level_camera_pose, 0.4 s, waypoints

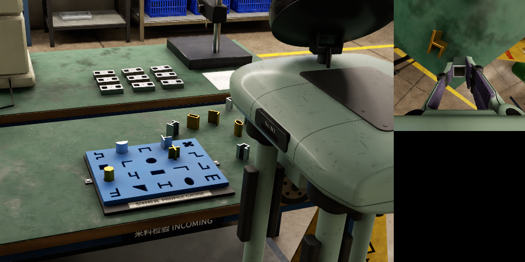R 496 810 1512, 0 100 0, 41 0 91, 25. Base. Camera 851, 2 44 90, 100 -4 0
R624703628500600500541500591025 B500500500

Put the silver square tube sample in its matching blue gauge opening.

R618685627500600500544500590015
